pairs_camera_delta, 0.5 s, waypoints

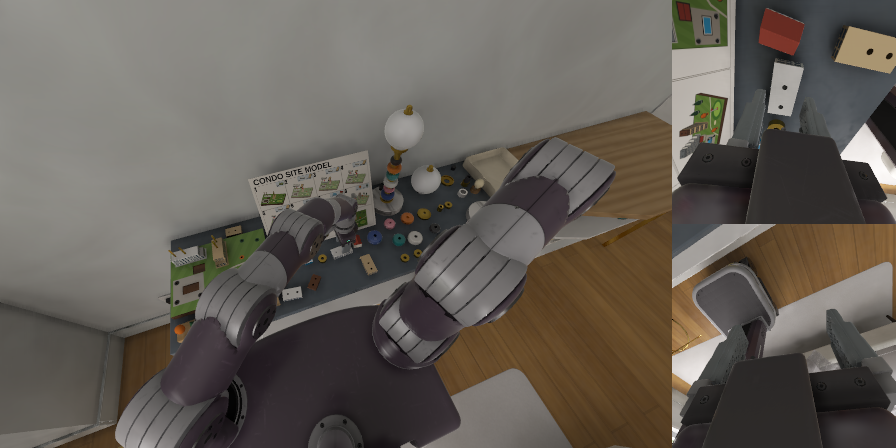R 298 203 747, 1 55 84, 100 -7 4, 94. L 25 73 928, 0 55 84, 37 78 -51, 42. Base. Camera 874, 0 -55 -83

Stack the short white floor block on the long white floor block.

R: position x=+0 y=+0 z=+0 | L: position x=-4 y=+27 z=+37 rotation rx=-0.3 ry=+0.0 rz=-0.6 | base forward=+0 left=+0 turn_left=+0.0
